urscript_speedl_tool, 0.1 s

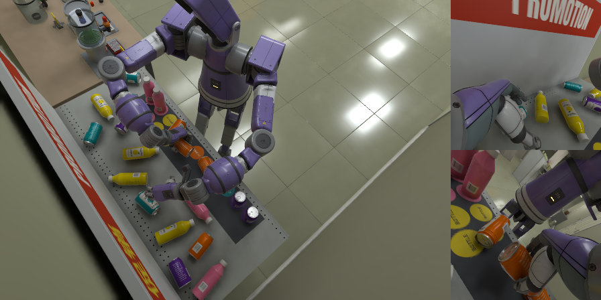R -121 1116 543, 22 96 -15, 57 -1 82, 51, tips 15 11 125, 21 78 125, 4 78 126, -13 75 121. L -184 1040 336, -25 79 56, 91 -1 42, 77, tips 15 0 125, 21 -93 126, 4 -93 125, -12 -93 122. Base. Camera 1214, 6 90 42, 100 -7 0

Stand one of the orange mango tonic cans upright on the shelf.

speedl(in_tool([-0.012, 0.011, 0.007, -0.31, 0.22, 0.61]), a=5) # right
rq_move(158) # right
set_thumb([0.000, 0.000, 0.000]) # right
set_index([0.000, 0.000, 0.000]) # right
set_middle([0.000, 0.000, 0.000]) # right
set_ring([0.000, 0.000, 0.000]) # right
speedl(in_tool([0.000, 0.000, 0.000, 0.00, 0.00, 0.00]), a=5) # left
rq_move(48) # left
set_thumb([0.000, 0.000, 0.000]) # left
set_index([0.000, 0.000, 0.000]) # left
set_middle([0.000, 0.000, 0.000]) # left
set_ring([0.000, 0.000, 0.000]) # left
set_base([0.000, 0.000, 0.00])
